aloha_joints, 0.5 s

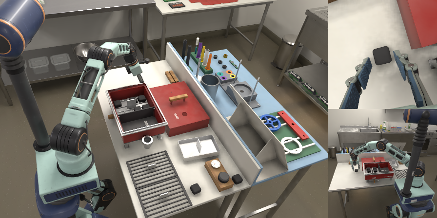R joints -55 61 0 60 -22 50 70, 500 527 848, 34 -1 -94, -4 -100 0, 54. Torso joints 338. Base. Camera 68 -723 1940, 30 65 -70, 93 -37 6
[-0.953, 1.058, 0.007, 1.047, -0.387, 0.878, 1.224, 0.39, 0.338, 0.000, 0.000, 0.000]

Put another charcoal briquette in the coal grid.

[-0.956, 1.076, 0.002, 1.046, -0.388, 0.862, 1.233, 0.09, 0.338, 0.000, 0.000, 0.000]
